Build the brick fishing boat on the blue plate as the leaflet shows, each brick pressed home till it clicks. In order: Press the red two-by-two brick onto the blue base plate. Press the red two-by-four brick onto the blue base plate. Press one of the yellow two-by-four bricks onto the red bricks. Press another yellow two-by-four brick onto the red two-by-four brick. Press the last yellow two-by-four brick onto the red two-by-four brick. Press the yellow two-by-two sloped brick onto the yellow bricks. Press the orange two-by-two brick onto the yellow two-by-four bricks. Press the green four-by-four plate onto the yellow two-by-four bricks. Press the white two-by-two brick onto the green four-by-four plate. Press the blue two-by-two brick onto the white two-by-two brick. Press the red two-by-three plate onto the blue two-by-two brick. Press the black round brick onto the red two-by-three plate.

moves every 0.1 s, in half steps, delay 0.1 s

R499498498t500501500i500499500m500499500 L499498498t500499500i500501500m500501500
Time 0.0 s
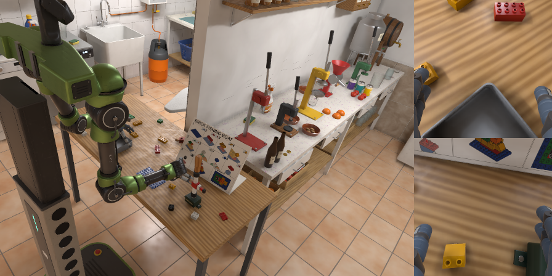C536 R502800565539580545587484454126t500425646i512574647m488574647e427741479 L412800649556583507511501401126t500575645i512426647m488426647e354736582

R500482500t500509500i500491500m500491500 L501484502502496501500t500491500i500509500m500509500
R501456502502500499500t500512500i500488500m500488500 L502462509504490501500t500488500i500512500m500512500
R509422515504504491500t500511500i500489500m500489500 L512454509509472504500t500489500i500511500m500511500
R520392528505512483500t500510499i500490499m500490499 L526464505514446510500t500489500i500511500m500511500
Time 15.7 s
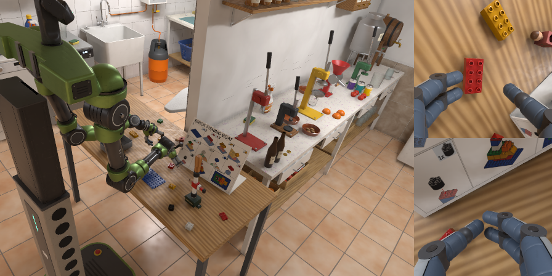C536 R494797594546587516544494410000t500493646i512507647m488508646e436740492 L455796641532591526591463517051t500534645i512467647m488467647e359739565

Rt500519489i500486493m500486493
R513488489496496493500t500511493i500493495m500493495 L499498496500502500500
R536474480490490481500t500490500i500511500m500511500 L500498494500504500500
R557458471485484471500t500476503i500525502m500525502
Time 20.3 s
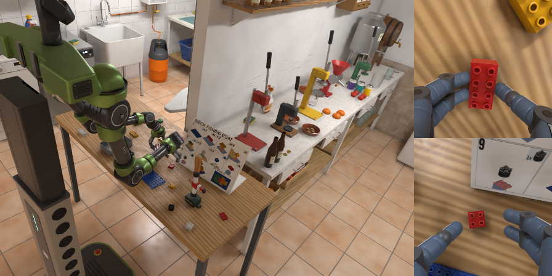C536 R483795602521591536592494462051t500466646i512533647m488534646e442738501 L457807642501600500598499519029t500522646i512476646m488476646e377730582

L484474504512546468500t500468483i500527490m500527490
L475476508514548460500t500470484
L459458514516548453500t500471485i500527490m500527490
L444436518518548447500
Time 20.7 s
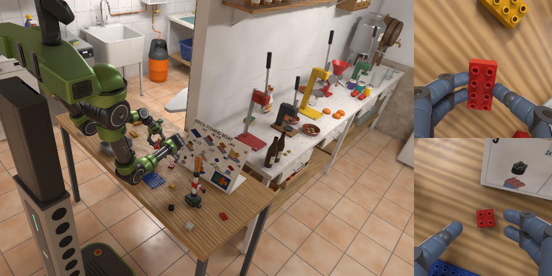C536 R481796603516591538594498465051t500466646i512533647m488534646e443737502 L455802643517598504598483496025t500519644i512477646m488477646e371734579

L426412522523550444500
L417400524529548444500
L417400524530544448500
L426410522530538456500
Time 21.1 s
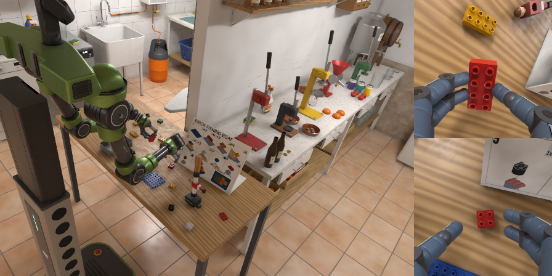C536 R481796603516591538594498465051t500466646i512533647m488534646e443737502 L445789647548587507583457466025t500519644i512477646m488477646e359737575

L440428517525532467500
L455446515521526476500
L473466509512516487500
L487482503506508493500
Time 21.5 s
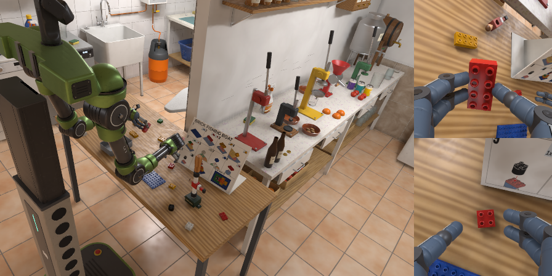C536 R481796603516591538594498465051t500466646i512533647m488534646e443737502 L436777650566574508565448445025t500519644i512477646m488477646e355738576

hold
hold
Lt500472486i500527489m500527489
hold
R502502501493500502500t500503500i500498500m500498500
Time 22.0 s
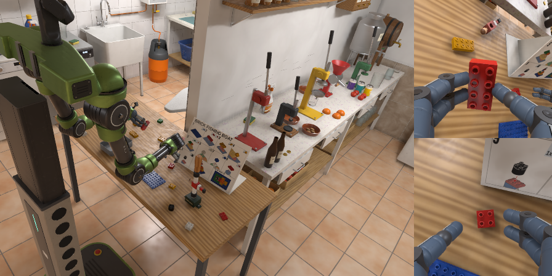C536 R481796603516591538594498465051t500466646i512533647m488534646e443737502 L433774651570571507560447440025t500519644i512477646m488477646e354737576

R503506503481500508500t500514497i500490498m500490498
R508514508465500514500t500504500i500497500m500497500
R510522511453500521500t500515496i500488498m500488498
R511532513449500522500t500495501i500502501m500502501
